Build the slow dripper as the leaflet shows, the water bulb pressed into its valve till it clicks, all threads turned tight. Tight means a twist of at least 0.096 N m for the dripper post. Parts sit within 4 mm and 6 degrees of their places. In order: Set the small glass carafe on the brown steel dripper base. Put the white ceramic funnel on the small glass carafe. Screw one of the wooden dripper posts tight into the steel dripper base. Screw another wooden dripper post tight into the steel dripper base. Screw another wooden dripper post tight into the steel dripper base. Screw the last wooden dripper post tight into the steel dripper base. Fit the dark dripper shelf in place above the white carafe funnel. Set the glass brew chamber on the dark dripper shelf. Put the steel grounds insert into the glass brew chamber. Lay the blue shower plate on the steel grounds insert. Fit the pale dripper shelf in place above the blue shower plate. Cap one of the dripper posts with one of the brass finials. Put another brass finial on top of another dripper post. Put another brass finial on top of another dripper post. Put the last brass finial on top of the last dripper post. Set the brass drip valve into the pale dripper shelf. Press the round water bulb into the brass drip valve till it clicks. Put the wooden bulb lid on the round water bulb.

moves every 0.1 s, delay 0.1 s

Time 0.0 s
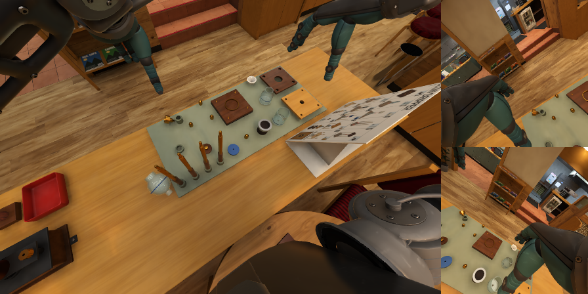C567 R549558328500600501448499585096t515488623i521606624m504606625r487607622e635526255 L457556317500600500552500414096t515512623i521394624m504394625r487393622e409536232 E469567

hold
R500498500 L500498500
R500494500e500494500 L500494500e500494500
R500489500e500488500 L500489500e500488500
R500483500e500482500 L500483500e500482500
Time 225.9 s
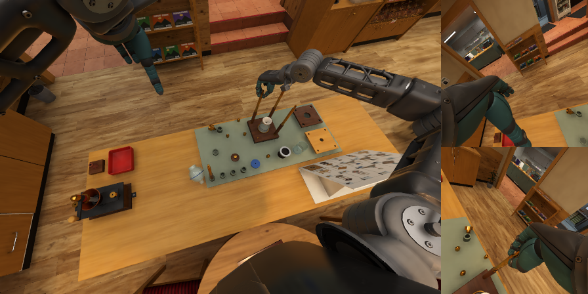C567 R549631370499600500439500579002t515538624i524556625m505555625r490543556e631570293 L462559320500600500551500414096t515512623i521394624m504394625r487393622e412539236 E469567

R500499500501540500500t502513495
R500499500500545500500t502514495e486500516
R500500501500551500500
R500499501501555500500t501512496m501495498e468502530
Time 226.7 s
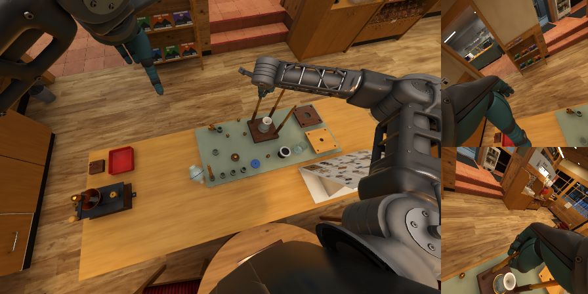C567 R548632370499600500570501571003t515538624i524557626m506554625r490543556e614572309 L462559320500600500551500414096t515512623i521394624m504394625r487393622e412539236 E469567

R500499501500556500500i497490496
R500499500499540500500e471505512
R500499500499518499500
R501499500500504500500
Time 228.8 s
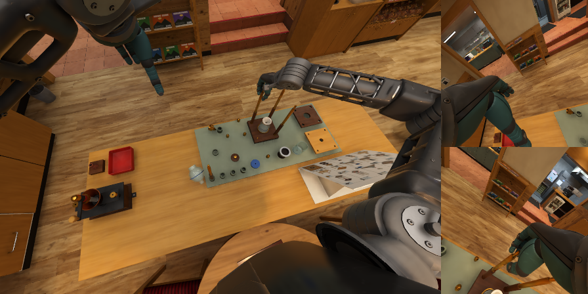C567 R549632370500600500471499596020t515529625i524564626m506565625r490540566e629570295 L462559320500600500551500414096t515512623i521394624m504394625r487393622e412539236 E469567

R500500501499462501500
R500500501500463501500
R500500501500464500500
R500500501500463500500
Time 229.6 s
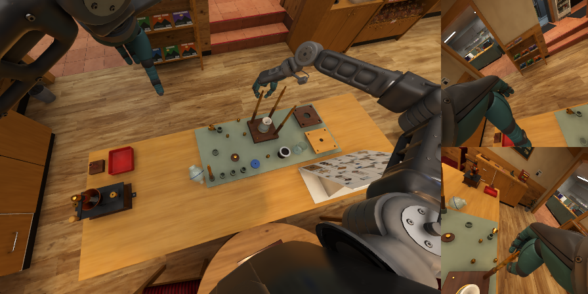C567 R549632371499600500401499516020t515529625i524564626m506565625r490540566e627571298 L462559320500600500551500414096t515512623i521394624m504394625r487393622e412539236 E469567

R499500500500447500500e462505529
R498500500500445500500
R499499500500444500500
R499500500500445500500e450501524
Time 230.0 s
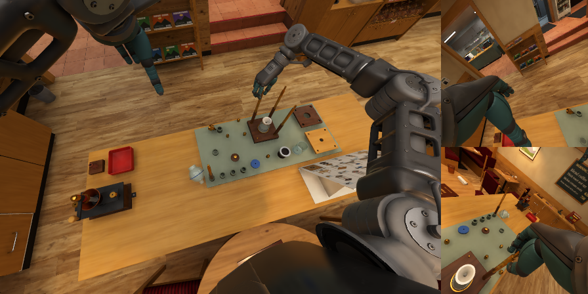C567 R549631371499600500419499442020t515529625i524564626m506565625r490540566e611573310 L462559320500600500551500414096t515512623i521394624m504394625r487393622e412539236 E469567

R499501500500462499500
R500500500500484499500
hold
R501500500
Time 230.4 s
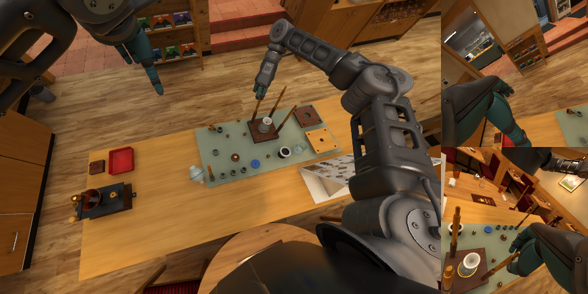C567 R548632371498600500451499413020t515529625i524564626m506565625r490540566e597573317 L462559320500600500551500414096t515512623i521394624m504394625r487393622e412539236 E469567

hold
hold
Rt500504500i500495500m500496500
Rt500506500i500493500m500495500
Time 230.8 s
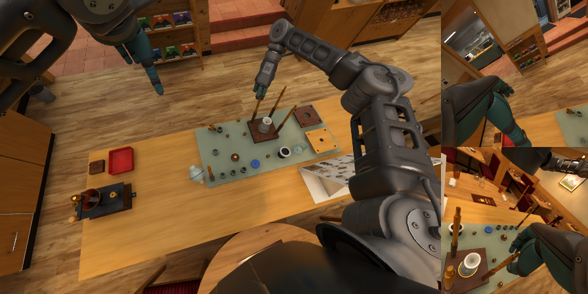C567 R548632371499600500451500413020t515529625i524564626m506565625r490540566e597573317 L462559320500600500551500414096t515512623i521394624m504394625r487393622e412539236 E469567

Ri500493500m500495500
Rt500505500i500493500m500495500
Rt500505500i500493499m500495500
Rt500500499i500498499m500495500
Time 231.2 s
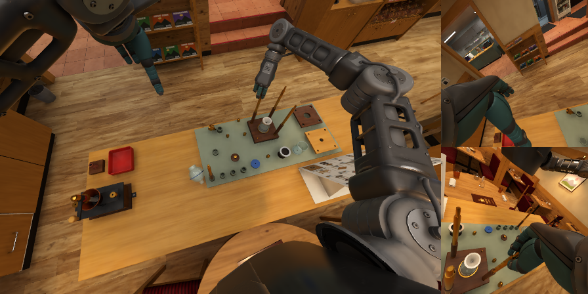C567 R548632371499600500451500413007t515535625i524556627m506558625r490540566e597573317 L462559320500600500551500414096t515512623i521394624m504394625r487393622e412539236 E469567

hold
Rt501508497i498494498m500498498r500500499
Rt502515496i498491497m500496497r500500497
Ri498491498
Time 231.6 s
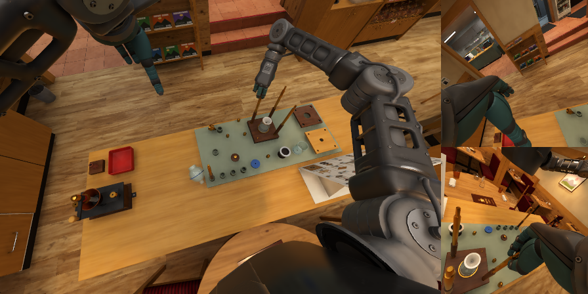C567 R548632371499600500451500413005t515535624i524555626m506556625r490540566e597573317 L462559320500600500551500414096t515512623i521394624m504394625r487393622e412539236 E469567

Rr500500497
R500500500t501512497m499495498r500500497
R500500500500501500500r500500497
R500501500500518500500
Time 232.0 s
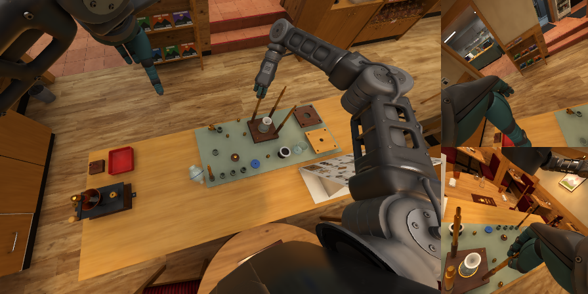C567 R548632371499600500451500413003t514537624i525554626m506556625r490540562e597573317 L462559320500600500551500414096t515512623i521394624m504394625r487393622e412539236 E469567

R500501500500540500500t502512496r500500497
R501501500500552500500t503513496i497491497
R501501500500555500500t504514495i497491496m500494497r500501497e550494471
R501501500501555500500t504515495i497490496
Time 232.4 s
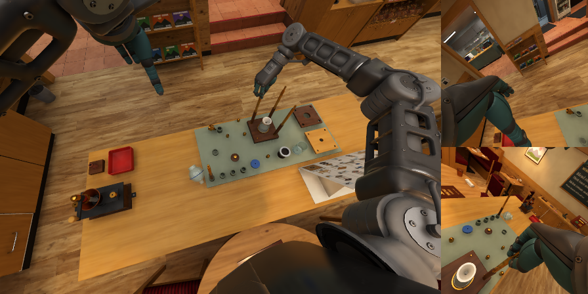C567 R549631371500600500412500453003t513537624i525554626m506556625r490540558e609573311 L462559320500600500551500414096t515512623i521394624m504394625r487393622e412539236 E469567

R501501500501554500500t504516494m500493496
R501501500500550501500r500501499
R501500500500545501500
R500500500500541500500
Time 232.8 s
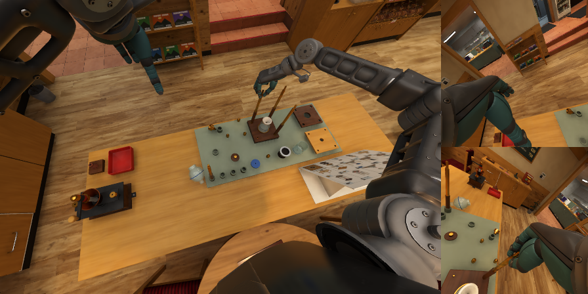C567 R549631371499600500404499526002t514538624i525554626m506556625r490542556e626570299 L462559320500600500550500414096t515512623i521394624m504394625r487393622e412539236 E469567

R500501500500539500500t504515495i497489496r499501499
R500501500500537500500
R501500500500536500500
R501500500500537500500
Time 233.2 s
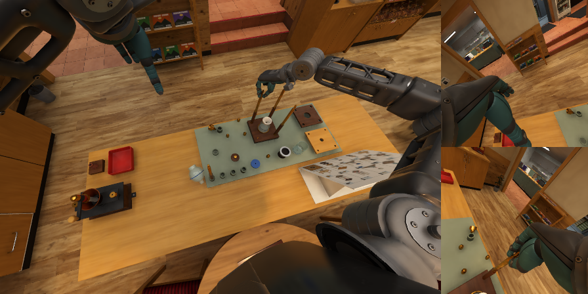C567 R549631370499600500432499573002t513538624i525554626m506556625r489543555e631569293 L462559320500600500551500414096t515512623i521394624m504394625r487393622e412539236 E469567

R500500500500539500500
R500500500501542500500
R500500500501547500500e484500519
R500500500500553500500t505515495
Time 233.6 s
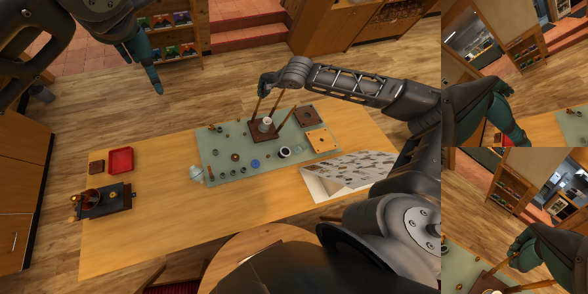C567 R549631370498600500483499599002t513538624i525554626m506556625r489543555e630570294 L462559320500600500551500414096t515512623i521394624m504394625r487393622e413539236 E469567

R500500501500556499500
R500500500500557499500
R500500500500556499500e457504530
R500500500500556500500
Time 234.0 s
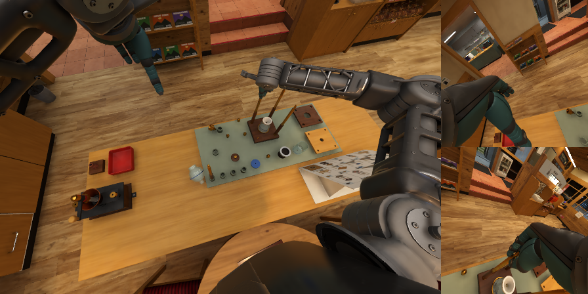C567 R548632370498600500560501580002t513538624i525554626m506556625r489543555e617571306 L462559320500600500551500414096t515512623i521394624m504394625r487393622e413539236 E469567

R500500500500556499500
R500500500500552499500t507515495i496490496e462507517
R500500499500533499500
R501500499500513500500t509515495m499491496
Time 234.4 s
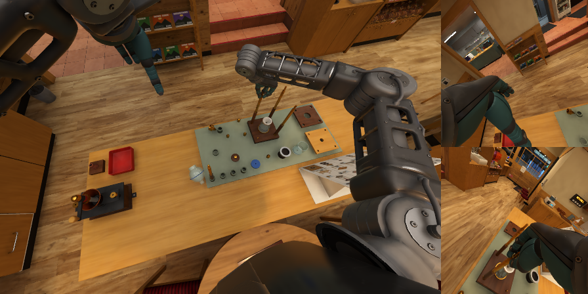C567 R548632370499600501599501517001t512538624i524551625m506557625r489543555e600574316 L461559320500600500551500414096t515512623i521394624m504394625r487393622e412539236 E469567

hold
Ri498493497m500490496
R500500499500500500500t501514495i498494497
Rt498513495m500490496
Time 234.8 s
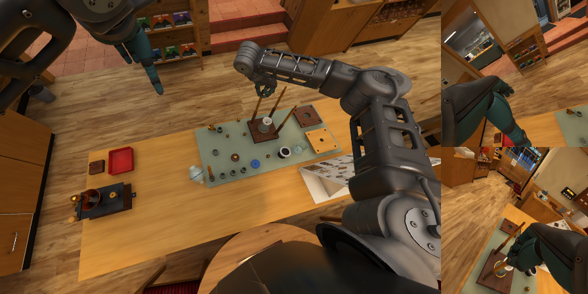C567 R548632370499600501599501511000t520539624i524550625m506557625r489543555e597574317 L462559320500600500551500414096t515512623i521394624m504394625r487393622e412539236 E469567

Rm500492497
hold
Rt498511496i499495498
Rt499505498i499498499m500497498
R501500498500498500500t500499500i500501500m499500500
Rt500497500i500503500m500503500
R501500499500497500500t500496500i500504500m500505500
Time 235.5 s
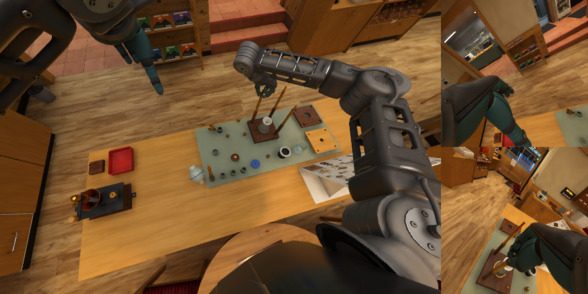C567 R548631370499600501599501511003t520537624i524552625m505558625r489543555e597574317 L462559320500600500551500414096t515512623i521394624m504394625r487393622e412539236 E469567

R501501499500483501500t498486500i501516500m500514500r500499504
R501503499500464501500t496485500i501518499m500509500r500499505
R502502499500453500500t496491500i499516499r501499505
R501500500500450500500t497498500i499505500r501499505
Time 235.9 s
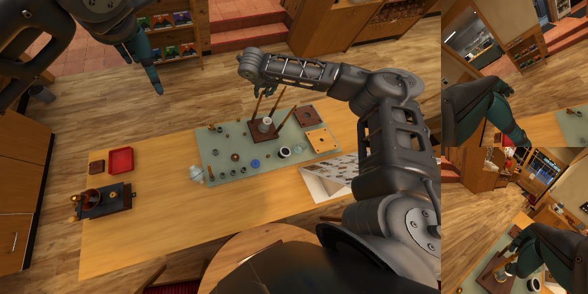C567 R548632370499600500590501544031t517524625i525569625m506570625r489542559e602574315 L462559320500600500551500414096t515512623i521394624m504394625r487393622e412539236 E469567

R500500500500450500500i499498501r500499505
R501500500500450500500r500499504
R501500500500450501500t500501500
R501499500500452501500r500500501
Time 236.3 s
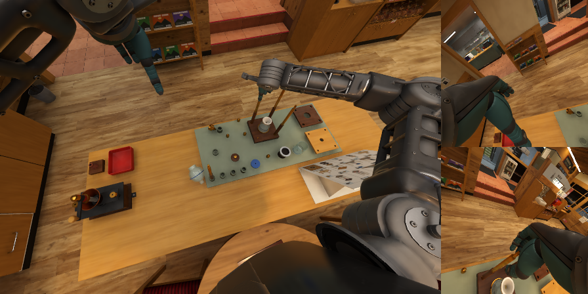C567 R549632370500600500537500593031t515524625i524570626m506570625r490540565e618572306 L462559320500600500551500414096t515512623i521394624m504394625r487393622e412539236 E469567

R500499500500465497500r500500501
R499498500500482493500
R497497500501491490500e494496507
R497496500501493486500
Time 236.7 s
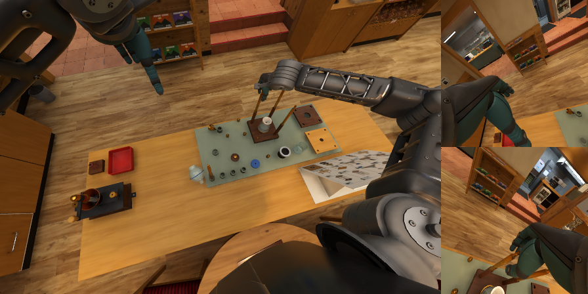C567 R549631370506600501495499600030t515524625i524569626m506570625r490540566e626571299 L461559320500600500551500414096t515512623i521394624m504394625r487393622e412539236 E469567

R498496500502492484500
R497497500502491484500
R497499499503491484500
R498500499504492484500
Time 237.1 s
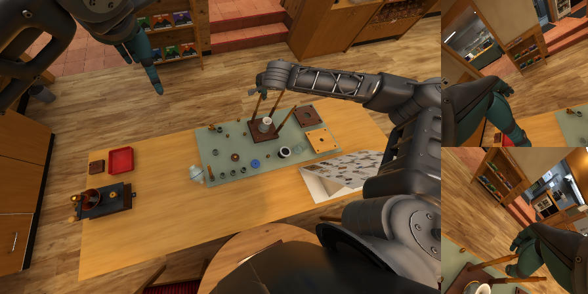C567 R549630370528596506483499599030t515524625i524569626m506570625r490540566e621570303 L462559320500600500551500414096t515512623i521394624m504394625r487393622e412539236 E469567

R498501498505492485500
R498501498506492485500
R498502499506491485500
R498502499506491485500
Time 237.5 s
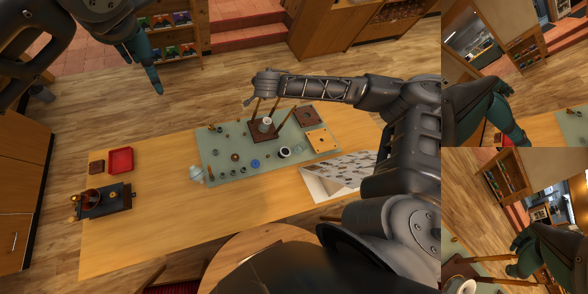C567 R549630370548586518471497596030t515524625i524569626m506570625r490540566e617571306 L462559320500600500551500414096t515512623i521394624m504394625r487393622e412539236 E469567

R498501498506491485500
R499502498506492485500
R499502499505492484500
R499503499505491484500
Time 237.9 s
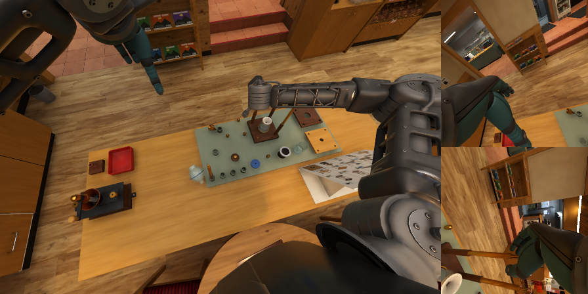C567 R549630370563571531458497591030t515524625i524569626m506570625r490540566e614572308 L462559320500600500551500414096t515512623i521394624m504394625r487393622e412539236 E469567

R498507499506492485500
R497513497508493485500e486503508
R496521498509493486500e485507508
R497529498509493487500e484514507
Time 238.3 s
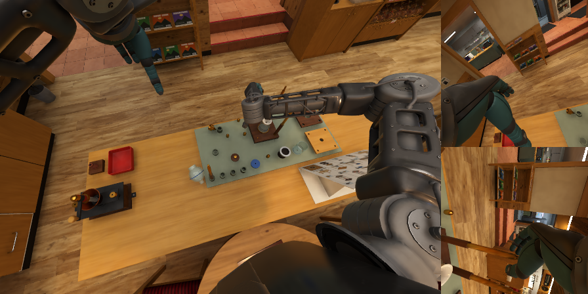C567 R548633370572552545447499585030t515524625i524569626m506570625r490540566e610574311 L462559320500600500551500414096t515512623i521394624m504394625r487393622e412539236 E469567

R499541497508492488500e484518506
R500549497507490490500e483520505
R501553498507489491500e484522503
R501554498507489492500e483525502
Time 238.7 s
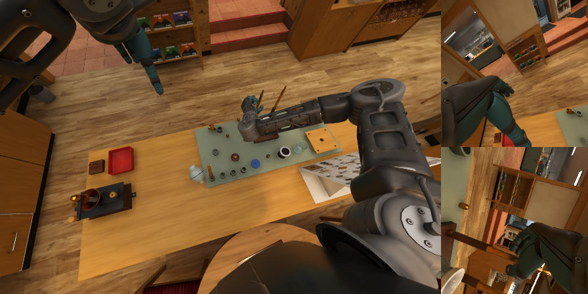C567 R548651369573534559437500578030t515524625i524569626m506570625r490540566e603580314 L462559320500600500551500414096t515512623i521394624m504394625r487393622e413539236 E469567

R501546498505491494500e484522501
R501535499504493496500e487517500
R501519500502496498500
R500508500
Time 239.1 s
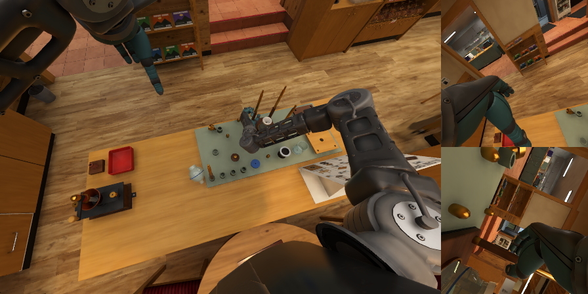C567 R548668369568523570428500570030t515524625i524569626m506570625r490540566e596590314 L462559320500600500550500414096t515512623i521394624m504394625r487393622e412539236 E469567

hold
hold
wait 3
Rt500505500i500494500m501495500
hold
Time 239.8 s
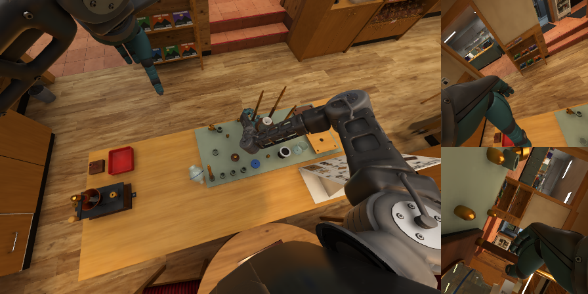C567 R548669369568523570428500569030t515524625i524569626m506570625r490540566e595591314 L462559320500600500551500414096t515512623i521394624m504394625r487393622e412539236 E469567

Rt500505500i500494500m500495500
Rt500505500i500494500m500495500
Rt500504500i500494500m500495500
Rt500505500i500499500m500495500
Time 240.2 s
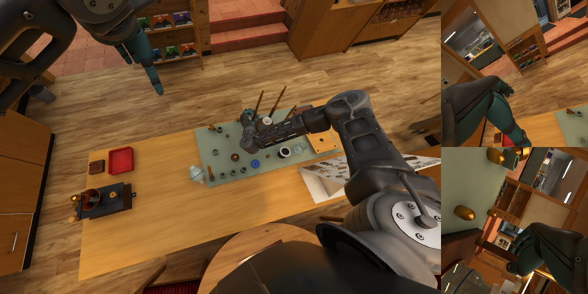C567 R548669369568523570428500569018t515530625i524563626m506563625r490540566e595591314 L462559320500600500551500414096t515512623i521394624m504394625r487393622e412539236 E469567

R500500499t500505499i499495499m500497499
Rt501516494i498490496m499493496r500500498
Rt502526489i497484494m499488493r500500497
R500500500500501500500t503528487i497483493m499486493r500500497
R499500500500505500500t503527488r500500497
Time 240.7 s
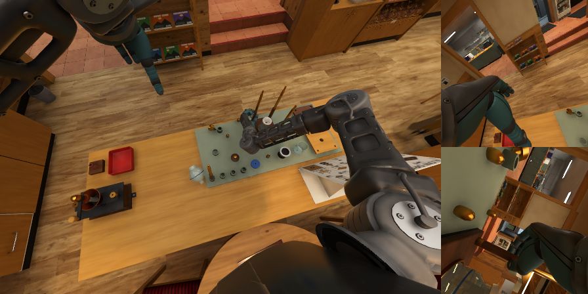C567 R548669369568523570428500569012t515533624i524561626m506561625r490540564e595591314 L462559320500600500551500414096t515512623i521394624m504394625r487393622e412539236 E469567

R498500500500510500500r500500497
R498500501500513500500r500500497
R498500501500514500500r500500497
R498500501500514500500
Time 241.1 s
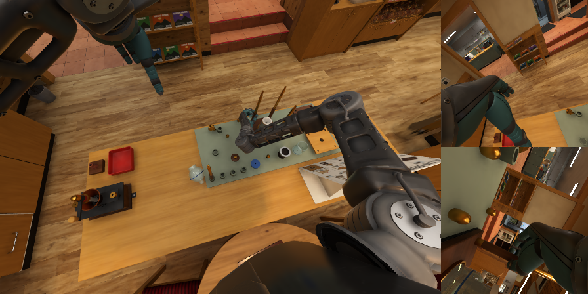C567 R548669370575523561437500578012t515533624i524560625m506560625r490540561e591593315 L462559320500600500551500414096t515512623i521394624m504394625r487393622e412539236 E469567

R498500501500513500500t503528488i497485494m499488494r500501497
R498500500500513500500
R499500501500514500500
R499500501500514500500r500501499e481506501
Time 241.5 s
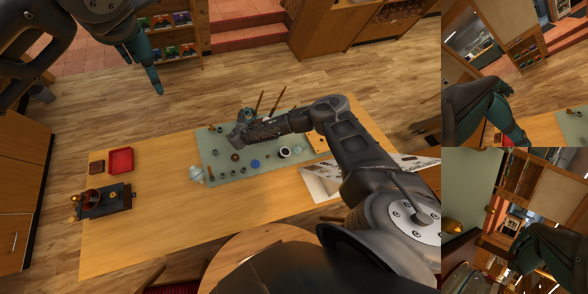C567 R548669370586523546453500588012t515533624i523560625m506560624r490541557e584597315 L462559320500600500551500414096t515512623i521394624m504394625r487393622e412539236 E469567

R499500501500514499500
R499500501500514499500
R500500501500513500500
R500500500500508500500
